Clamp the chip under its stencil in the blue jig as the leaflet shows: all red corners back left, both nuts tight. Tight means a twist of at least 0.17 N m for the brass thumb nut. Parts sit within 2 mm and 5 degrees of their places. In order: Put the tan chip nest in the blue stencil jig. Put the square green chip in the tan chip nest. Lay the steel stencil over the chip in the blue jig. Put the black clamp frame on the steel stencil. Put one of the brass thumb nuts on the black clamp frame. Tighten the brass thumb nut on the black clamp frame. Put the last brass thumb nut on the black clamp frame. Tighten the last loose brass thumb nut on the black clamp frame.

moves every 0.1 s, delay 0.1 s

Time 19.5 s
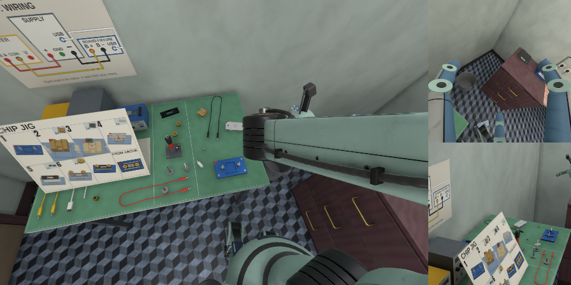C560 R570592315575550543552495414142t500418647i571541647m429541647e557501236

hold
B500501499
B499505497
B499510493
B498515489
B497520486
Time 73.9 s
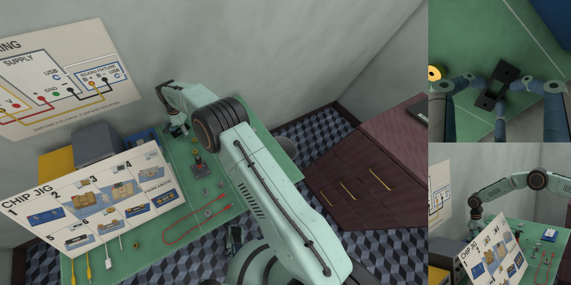C560 R457674368500600500434500575040t500468633i522514631m478514631e503575305

R500490500
R500487500m501496499
R500485500
R500490500
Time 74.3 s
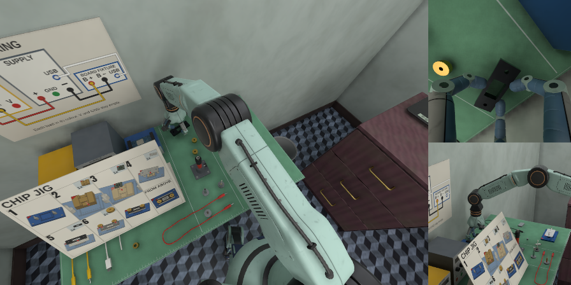C560 R457668368500600500434500575040t500468633i522514632m478514631e504571304

hold
R500499500
hold
R500498500
R503490498
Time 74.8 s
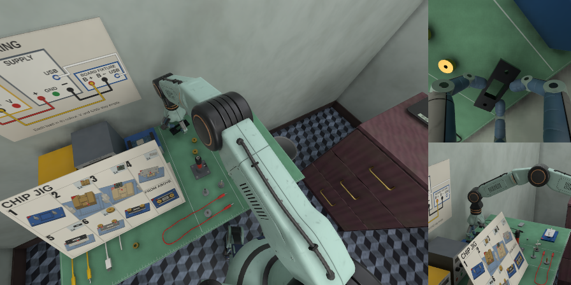C560 R457667368500600500434500575040t500468633i522514632m478514631e504570304

R508480495i499495499
R521475489500502500500
R533477482499503500500
R542482477499503500500
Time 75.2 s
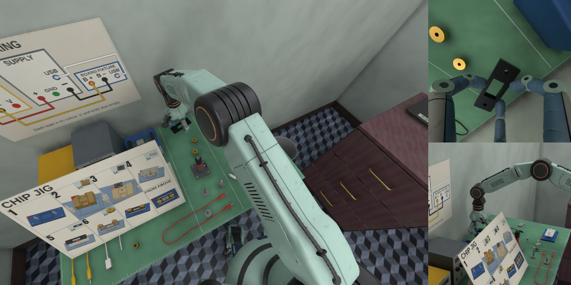C560 R462660366500600501435499576040t500468633i522514632m478514631e507560302

R547489474499503499500
R548493473499503499500
R548496473499503500500m500496500
R549497473499504500500
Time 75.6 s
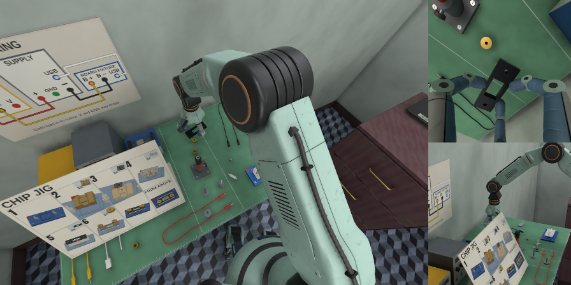C560 R481654355500600500438500579040t500468633i522513632m478514631e519540297

R548497473499504499500
R549498473500503499500
R549499473500503499500
R549500473499504499500
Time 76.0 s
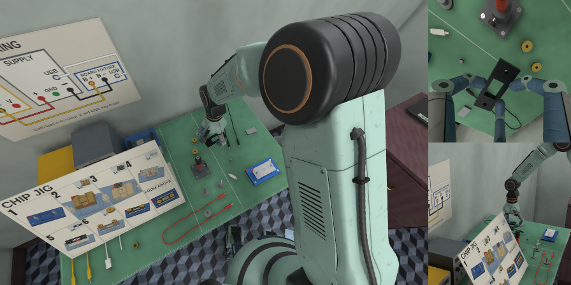C560 R503653343499600500443499582040t500468634i522513632m478514632e531528290

R549501474499503500500
R548503474499503500500
R548503473499504499500
R548504473499503499500
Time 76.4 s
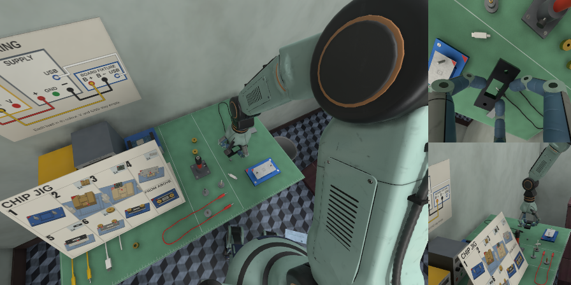C560 R525654331499600500447500585040t500468634i522513632m478514632e541521285

R547505474500503499500
R541507478500503499500
R533509482499503499500
R524512487
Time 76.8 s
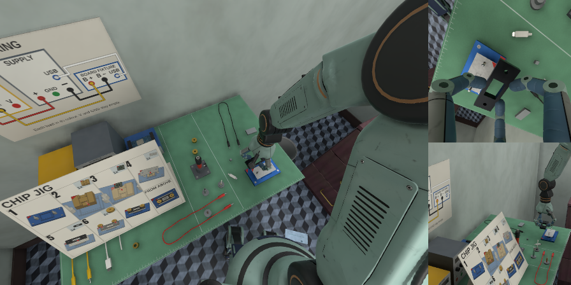C560 R545656320499600500451500587040t500468634i522513632m478514632e550517281

R515514492
R507509495i500496499
R502503498
R501500500
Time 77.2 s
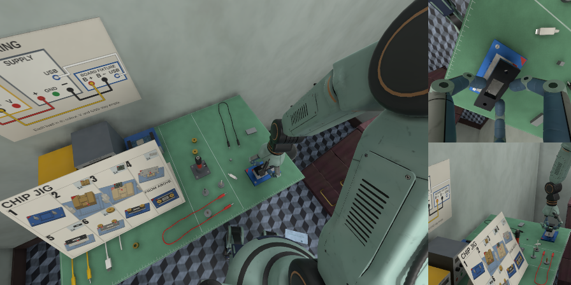C560 R552661315500600499452501588040t500468634i522513632m478514632e554519284

hold
hold
hold
hold
R500503501501501500500
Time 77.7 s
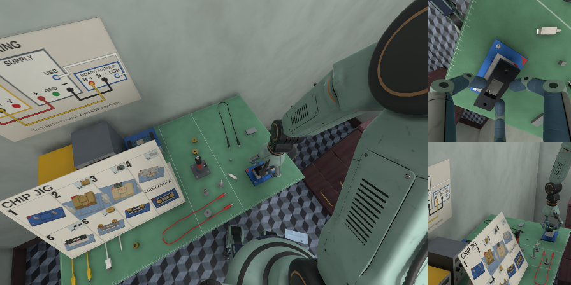C560 R552661316500600499452501588040t500468634i522513632m478514632e554519284

R500505501
R500506501
R500506501
R500508500
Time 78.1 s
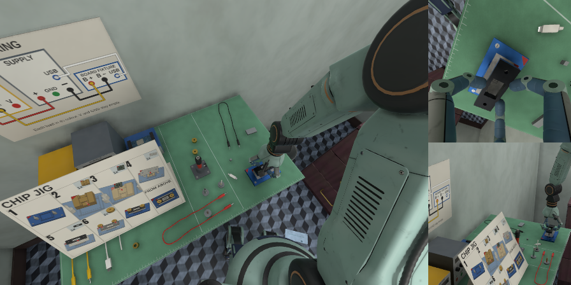C560 R552664316500600500453500588040t500468634i522513632m478514632e554520285

R500509500
R500509500
R500508500
R500505500
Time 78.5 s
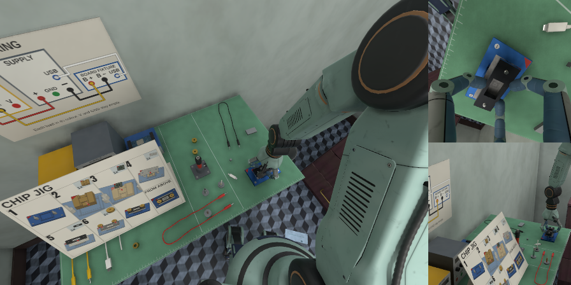C560 R552667316500600500453500588040t500468634i522513632m478514632e554523289

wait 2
Rt500504498i500497499m501497499
Rt500501500i500499500m500499500
Rt500499501i501501500m499501500
Rt500496504i503502500m497502500
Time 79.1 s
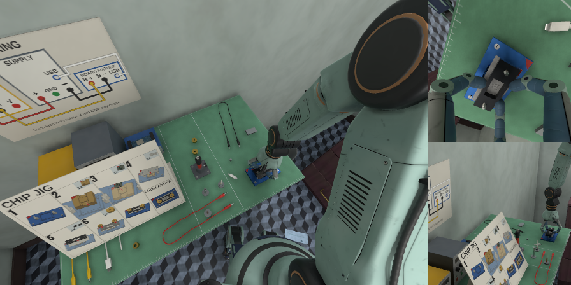C560 R552668316500600500453500588041t500467634i522513632m478514632e554524290

Rt500494507i505503501m495503501
Rt500491510i512506510m488506510
Rt500489509i509505509m491504509
Rt500491506i506503506
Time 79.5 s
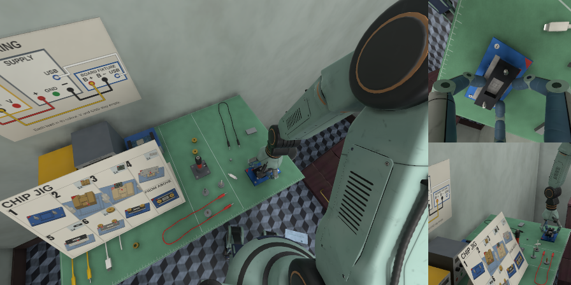C560 R552667316500600499453500588050t500466637i528517635m472517635e554523289

Rt500490504i502501502m495502503
Rt500493502m494503504
Rt500492502m493504504
Rt500494500
